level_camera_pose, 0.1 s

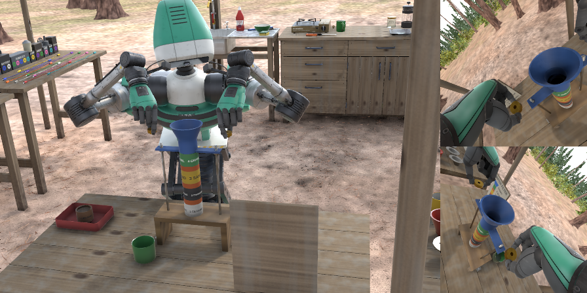R -243 536 1503, -1 100 1, 35 1 -94, 12, tips 15 28 124, 16 66 125, 6 45 63, -10 42 56, -22 41 51. L -9 537 1442, 1 100 0, 36 0 93, 12, tips 14 -29 124, 15 -67 125, 6 -45 62, -10 -43 56, -22 -41 51. Base. Camera 921, -2 37 93, 100 6 0
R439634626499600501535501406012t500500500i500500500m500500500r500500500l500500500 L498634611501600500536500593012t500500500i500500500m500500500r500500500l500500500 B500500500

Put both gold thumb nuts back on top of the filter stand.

R445636623500600501545501411000t502516495i502484495 L490636611501600499530500596000t501483495i502516495m500501501
